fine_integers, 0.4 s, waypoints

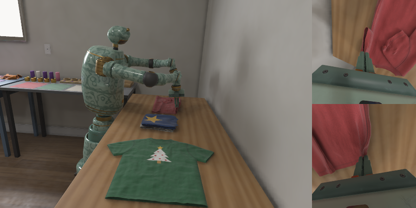R 577 -83 57, 12 0 -99, 99 -2 11, 3. L 591 213 139, 36 -1 -93, -93 0 -36, 2. Base. Camera 487 -1478 501, -4 95 -30, 100 6 5
57657,-8298,5666,21830,21441,1286,313,59082,21279,13905,-20253,20235,-3883,200,0,0,0

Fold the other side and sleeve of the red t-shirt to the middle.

55889,-8318,5612,21498,21120,1875,17,53757,21337,13327,-19832,19834,-4471,0,9,0,1
